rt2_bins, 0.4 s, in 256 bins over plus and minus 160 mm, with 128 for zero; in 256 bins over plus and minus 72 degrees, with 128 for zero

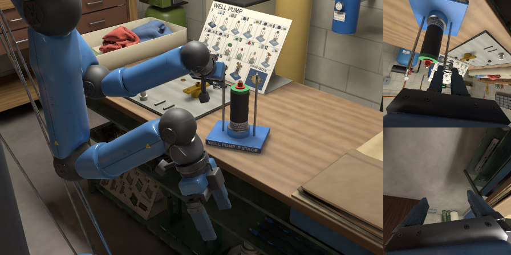R 293 -495 134, 24 -27 -93, 75 66 0, 94. L 556 -44 225, 59 52 -62, -67 75 0, 22. Base. Camera -105 -1170 794, 40 78 -49, 89 -46 -2

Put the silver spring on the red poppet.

0 128 128 128 128 128 128 0 169 108 143 129 128 130 206 128 128 128
